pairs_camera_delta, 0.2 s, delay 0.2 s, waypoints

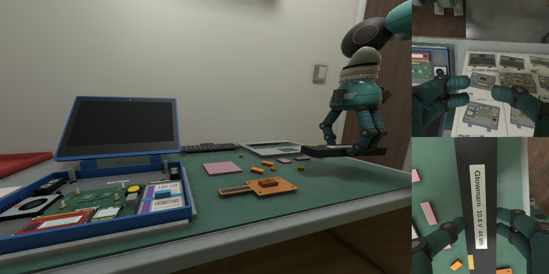R 339 21 339, 0 98 20, 10 20 -97, 37, tips 0 -27 145, 12 27 146, -12 26 147. L -400 -100 67, -1 98 18, -97 4 -25, 24, tips 0 22 129, 12 -20 131, -12 -20 130. Base. Camera 162, 0 -98 -18

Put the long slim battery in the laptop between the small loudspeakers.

R: position x=-80 y=-57 z=-21 rotation rx=+1.1 ry=+26.0 rz=+6.3 grip=-15 thumb thumb_x=+0 thumb_y=+15 thumb_z=-5 index index_x=+0 index_y=-12 index_z=-3 middle middle_x=+0 middle_y=-13 middle_z=-4 | L: position x=+1 y=+1 z=-1 rotation rx=-0.1 ry=+0.0 rz=-0.4 grip=-1 thumb thumb_x=+0 thumb_y=+1 thumb_z=+0 index index_x=+0 index_y=+0 index_z=+1 middle middle_x=+0 middle_y=+0 middle_z=+0 | base forward=+0 left=+0 turn_left=+0.0
